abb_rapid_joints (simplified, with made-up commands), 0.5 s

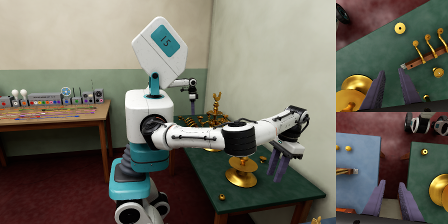R joints 114 49 -111 76 108 -97 28, 507 -351 249, -10 0 -100, 6 100 0, 32. L joints 106 77 -102 80 94 -89 -15, 458 535 195, 8 -3 -100, 31 95 0, 32. Torso joints 304. Base. Camera -36 -894 741, 18 92 -34, 98 -19 2
T_ROB_R: MoveAbsJ [114.2,48.7,-110.7,76.4,108.3,-96.6,28.4], v10, fine, tool0;
T_ROB_R: g_MoveTo 32.3;
T_ROB_L: MoveAbsJ [106.4,76.9,-102.4,80.3,94.3,-89.4,-15.0], v10, fine, tool0;
T_ROB_L: g_MoveTo 32.1;
Set_torso [304.2];
Set_base [0.0,0.0,0.0];

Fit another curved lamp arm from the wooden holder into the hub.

T_ROB_R: MoveAbsJ [114.4,49.0,-110.7,76.9,108.3,-96.6,28.7], v150, fine, tool0;
T_ROB_L: MoveAbsJ [106.6,77.2,-102.3,80.7,94.3,-89.5,-14.9], v150, fine, tool0;
Set_base [57.5,0.0,0.0];
